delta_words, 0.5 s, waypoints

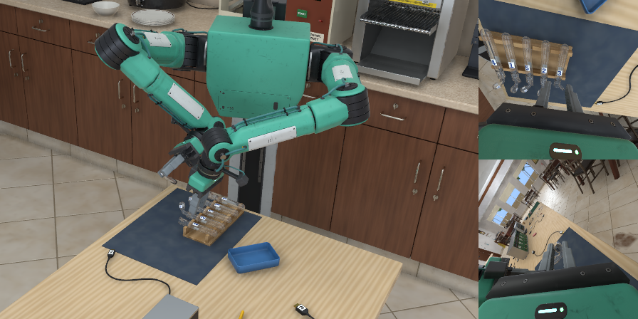R -160 846 1491, -57 33 -75, -51 57 64, 17. L -61 887 1386, -23 96 13, -49 0 -87, 30. Base. Camera 1788, 3 47 88, 100 -6 0

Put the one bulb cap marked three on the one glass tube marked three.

R right 2 tipaway 0 close 17 L right 5 down 67 near 4 ccw 1 B500500500
